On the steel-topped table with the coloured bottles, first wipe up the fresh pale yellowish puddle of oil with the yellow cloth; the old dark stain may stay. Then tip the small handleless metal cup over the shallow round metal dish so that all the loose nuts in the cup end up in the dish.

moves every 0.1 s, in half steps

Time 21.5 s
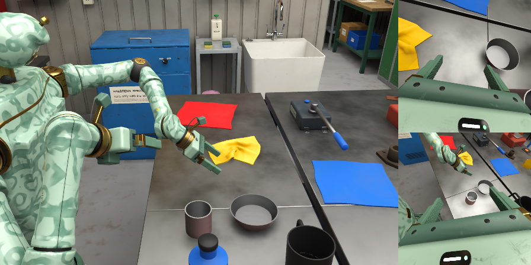C528 R462608433542556571591470470110e427633351 L513668503576564496494500400097e443603568

L462500389500518500504
L461502391500516500500
L459500391498518498504
L459500393498518498500
L459500391498518498503
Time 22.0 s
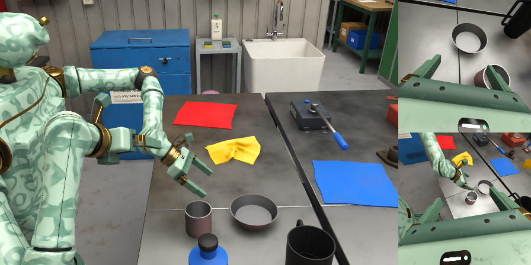C528 R462608433542556571591470470110e427633351 L502668474575564483478500402108e451607552

L459500391500516498500
L465500406500514500500
L472498427500512500500e512500447
L482498457498508500500
L492498483
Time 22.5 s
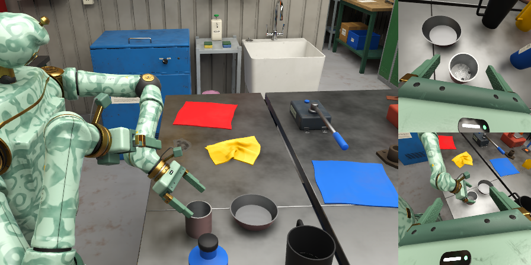C528 R462608433542556571591470470110e427633351 L495668455574563476468500405108e455609537

hold
hold
hold
L505520497
L513540494
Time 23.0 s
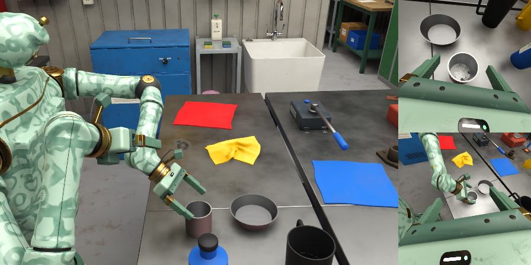C528 R462608433542556571591470470110e427633351 L496671455573563475468500405108e455610536

L515550492
L515550494
L513546496
L511538496
L507522497
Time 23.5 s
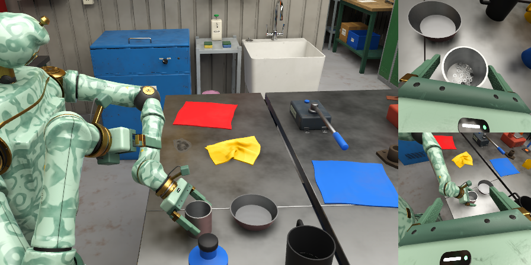C528 R462608433542556571591470470110e427633351 L500683453573563475469500405108e454618532

hold
L498500500
L498500500502500500460
L498500500502500500460
L500498500500500500460
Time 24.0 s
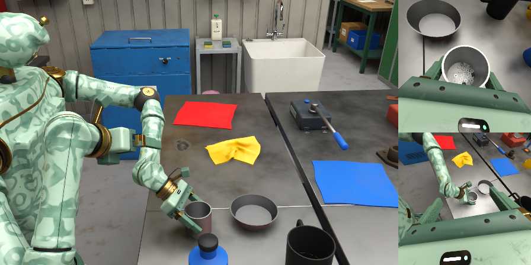C528 R462608433542556571591470470110e427633351 L500684453573563476468500405079e454618532

L500498502500500500490
L500498502500500498490
L500498500500500498490
hold
hold
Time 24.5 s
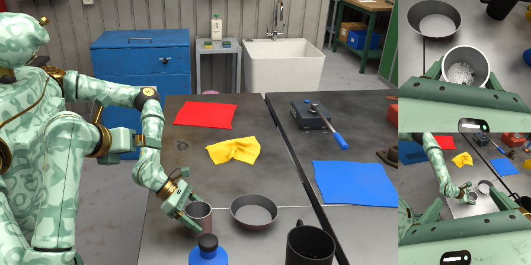C528 R462608433542556571591470470110e427633351 L501683453574563476468500405079e454618532

hold
hold
hold
hold
hold
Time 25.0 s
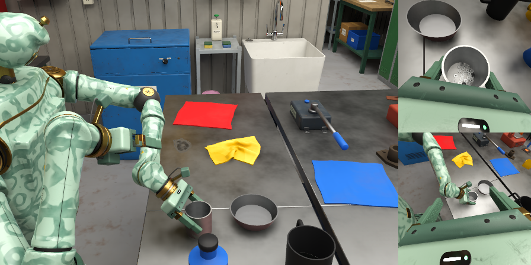C528 R462608433542556571591470470110e427633351 L501683453574563476468500405079e454618532

L498498500
hold
hold
L502472500496498501500
L506444501492494503500
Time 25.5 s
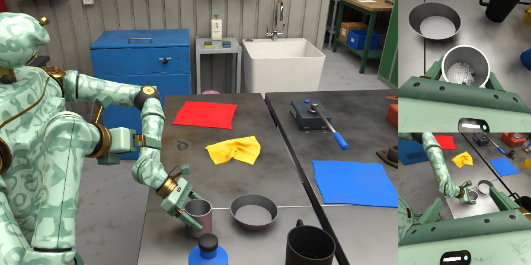C528 R463608433542556571591470470110e427633351 L501680453574563475469498405079e454617532

L516426502485488506500
L526424502479482507500
L532446501475478508500
L538470502475476508500
L540490502475478508500
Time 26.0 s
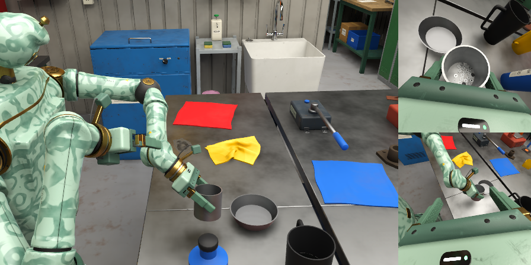C528 R462608433542556571591470470110e427633351 L509666453573563476488477404079e455612535

L540496502473478508500
L540500502473478508500
L538500502473476508500
L538500502473476508500e499510490
L538498502473478508500
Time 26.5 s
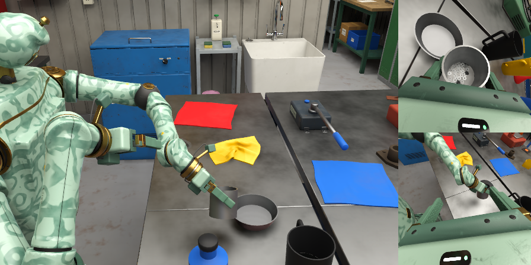C528 R462608433542556571591470470110e427633351 L520666453573563475511453413080e454616533

L538498502475478508500
L538500502475478508500
L538500500473478508500
L538498500473478508500
L538500502473476508500
